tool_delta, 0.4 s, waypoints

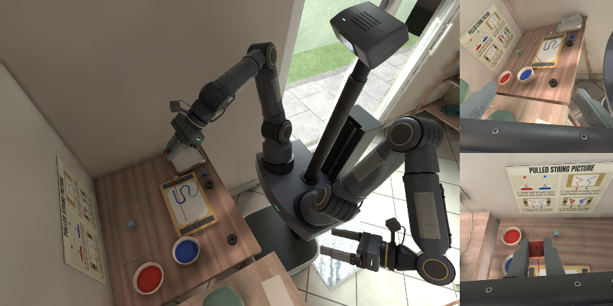R -180 575 473, -63 66 -40, -53 0 85, 19. L 298 678 242, -80 44 41, 60 51 62, 110. Base. Camera 1891, 1 77 64, 100 -2 0

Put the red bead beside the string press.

R444540532497497502481 L500500500500500500500
